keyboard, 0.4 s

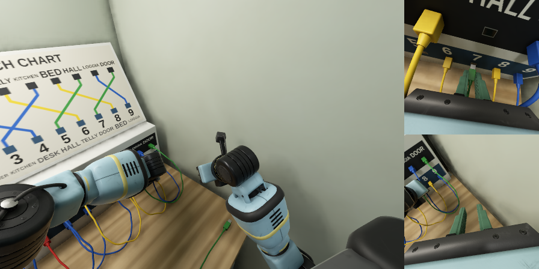R 19 418 402, -28 73 62, 92 2 39, 25. L -262 523 457, -54 75 39, 59 0 81, 15. Base. Head -22 34. Camera 604, 0 56 83, 100 0 0

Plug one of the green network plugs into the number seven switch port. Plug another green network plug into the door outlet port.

L> a11 w8 x15
